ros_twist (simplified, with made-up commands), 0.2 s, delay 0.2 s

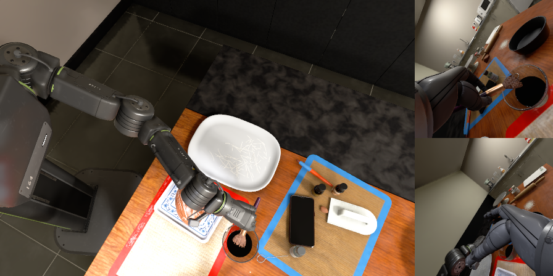R 505 -298 294, 29 95 9, 96 -29 -3, 81, tips 13 -10 103, 18 89 104, 3 90 105, -11 90 102, -24 88 86. L 686 -103 118, 33 8 -94, -84 49 -25, 3, tips 13 -29 104, 14 -52 105, 5 -38 53, -9 -35 47, -18 -35 43. Camera 600 -218 924, -5 42 -91, 100 7 -2

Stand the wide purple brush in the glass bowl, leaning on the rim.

right_twist: {linear: {x: 0.000, y: 0.000, z: 0.000}, angular: {x: 0.00, y: 0.00, z: 0.00}}
right_gripper: {position: 0.081}
right_thumb: {thumb_x: 0.000, thumb_y: 0.000, thumb_z: 0.000}
right_index: {index_x: 0.000, index_y: 0.000, index_z: 0.000}
right_middle: {middle_x: 0.000, middle_y: 0.000, middle_z: 0.000}
right_ring: {ring_x: 0.000, ring_y: 0.000, ring_z: 0.000}
right_little: {little_x: 0.000, little_y: 0.000, little_z: 0.000}
left_twist: {linear: {x: 0.002, y: -0.002, z: -0.001}, angular: {x: 0.00, y: 0.00, z: 0.00}}
left_gripper: {position: 0.000}
left_thumb: {thumb_x: 0.000, thumb_y: 0.000, thumb_z: 0.000}
left_index: {index_x: 0.000, index_y: 0.000, index_z: 0.000}
left_middle: {middle_x: 0.000, middle_y: 0.000, middle_z: 0.000}
left_ring: {ring_x: 0.000, ring_y: 0.000, ring_z: 0.000}
left_little: {little_x: 0.000, little_y: 0.000, little_z: 0.000}
